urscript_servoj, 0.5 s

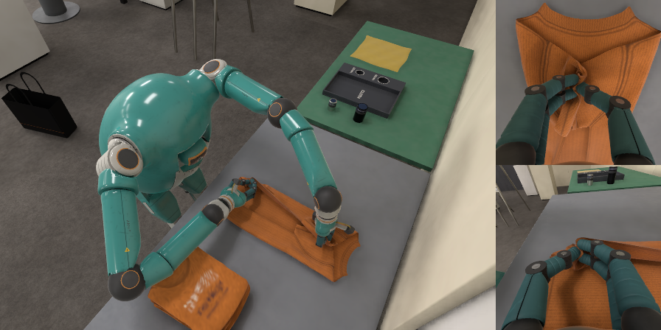R joints 75 63 -72 131 79 -15 73, 341 52 40, -2 93 -36, 100 1 -2, 0, tips 0 -5 142, 12 7 145, -12 6 145. L joints 129 17 -118 39 -56 71 -48, 666 2 33, 12 7 -99, 1 -100 -7, 0, tips 0 5 142, 12 -8 145, -12 -8 145. Torso joints 383. Base. Camera 710 -526 1000, -34 53 -78, 84 54 0
servoj([1.3131, 1.1032, -1.2608, 2.2926, 1.3839, -0.2541, 1.2747]) # right
rq_move(255) # right
set_thumb([0.000, -0.005, 0.142]) # right
set_index([0.012, 0.007, 0.145]) # right
set_middle([-0.012, 0.006, 0.145]) # right
servoj([2.2466, 0.3019, -2.0626, 0.6867, -0.9739, 1.2322, -0.8315]) # left
rq_move(255) # left
set_thumb([0.000, 0.005, 0.142]) # left
set_index([0.012, -0.008, 0.145]) # left
set_middle([-0.012, -0.008, 0.145]) # left
set_torso([0.383])
set_base([0.000, 0.000, 0.0000])

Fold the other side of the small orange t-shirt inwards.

servoj([1.3062, 1.1326, -1.2649, 2.3084, 1.3951, -0.2395, 1.2615]) # right
rq_move(254) # right
set_thumb([0.000, 0.012, 0.132]) # right
set_index([0.012, -0.009, 0.137]) # right
set_middle([-0.012, -0.009, 0.137]) # right
servoj([2.2298, 0.2548, -2.0545, 0.6120, -0.9716, 1.2544, -0.8469]) # left
set_thumb([0.000, -0.014, 0.131]) # left
set_index([0.012, 0.008, 0.137]) # left
set_middle([-0.012, 0.007, 0.137]) # left
